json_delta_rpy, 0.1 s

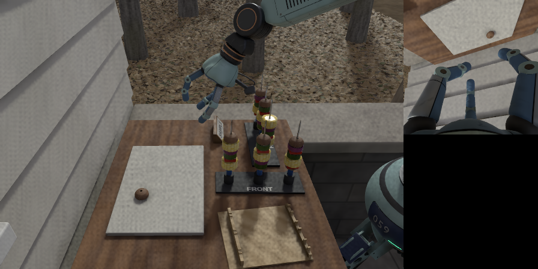R 456 -365 250, 49 -18 -85, 84 37 40, 55, tips 0 -8 147, 53 31 147, -33 19 147. Base. Camera 724 314 656, -31 -76 -57, -92 38 -1

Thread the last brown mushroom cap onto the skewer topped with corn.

{"arm": {"position": {"x": 23.6, "y": 1.1, "z": -12.0}, "rotation": {"roll": 0.3, "pitch": 0.0, "yaw": -0.8}}}
